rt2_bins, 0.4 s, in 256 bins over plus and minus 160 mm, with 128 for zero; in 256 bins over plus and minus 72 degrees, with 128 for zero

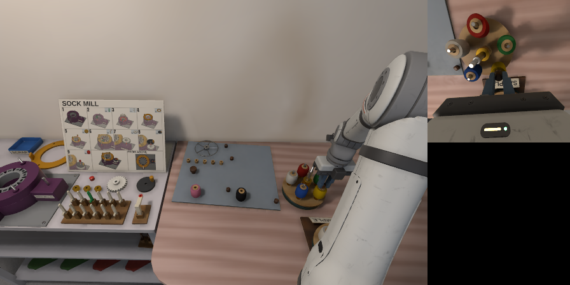R 488 -229 118, 0 0 -100, 1 -100 0, 16. Base. Camera 8 152 721, 76 2 -65, 3 -100 0

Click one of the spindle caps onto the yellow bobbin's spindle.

0 128 128 130 128 128 128 186 128 128 128
